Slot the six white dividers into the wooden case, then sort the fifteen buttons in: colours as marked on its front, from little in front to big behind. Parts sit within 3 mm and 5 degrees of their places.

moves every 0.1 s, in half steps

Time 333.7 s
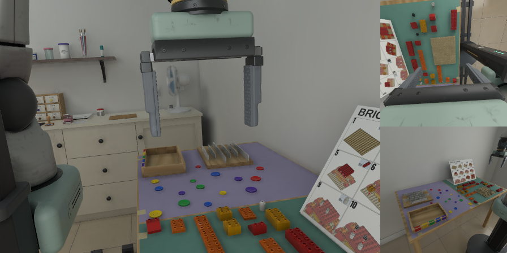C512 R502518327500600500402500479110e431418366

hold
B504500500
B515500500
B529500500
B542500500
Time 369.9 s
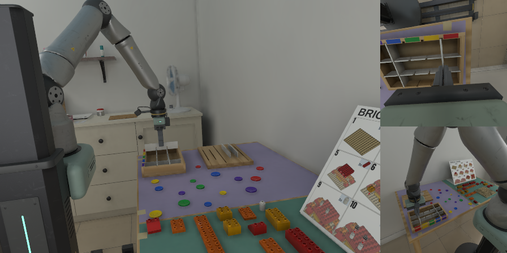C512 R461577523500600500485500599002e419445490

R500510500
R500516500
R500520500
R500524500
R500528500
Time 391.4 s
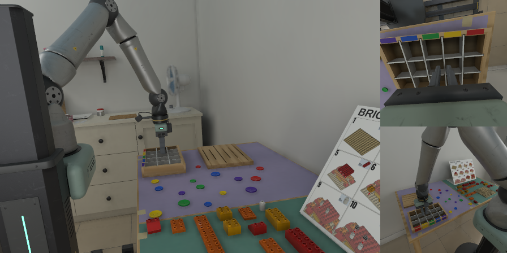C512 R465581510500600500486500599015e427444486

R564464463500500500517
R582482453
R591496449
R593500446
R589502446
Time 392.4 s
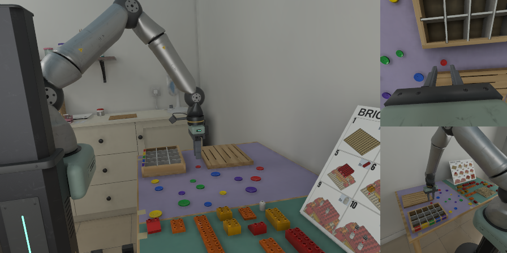C512 R500582489500600500485500599032e449449474

R500502500
hold
hold
R500512500
R498526501
R500536500
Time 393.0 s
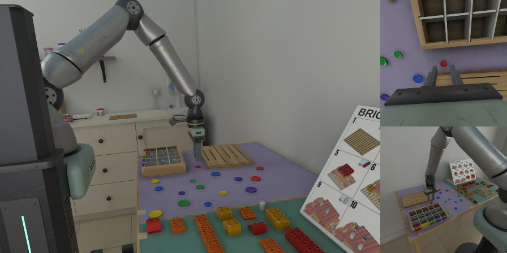C512 R500584490500600500486500599032e451451475

R500538500
R500532500
R501524502
R500514500
hold
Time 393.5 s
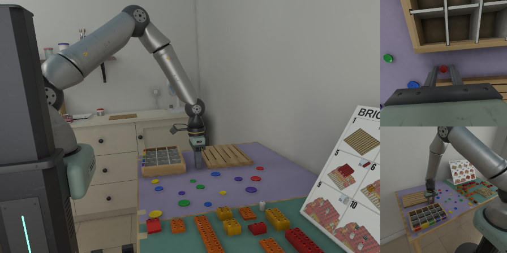C512 R500592490500600500486500599032e454456477

hold
R500500500500500500484
hold
hold
hold
R500498500
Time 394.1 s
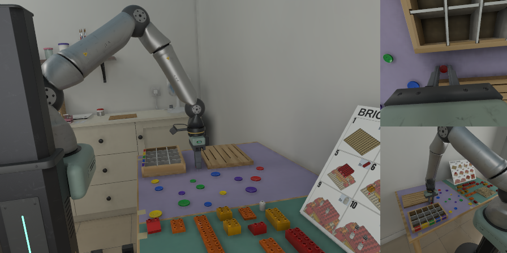C512 R500592490500600500486500599020e454456477

R500484500500500500494
R500466500
R498442501
R490428507
R462442525
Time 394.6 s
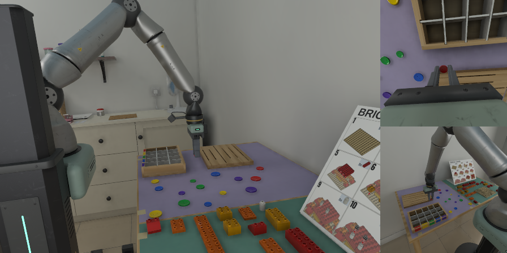C512 R498578491500600501486499599020e448448475

R435468547
R423488558
R419498558
R415502561
R416502562
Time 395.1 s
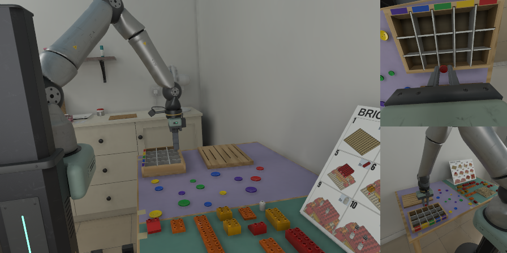C512 R476576507500600500486500599020e433443481

R418502561
R417502559
R419502558
R422504556
R435510547
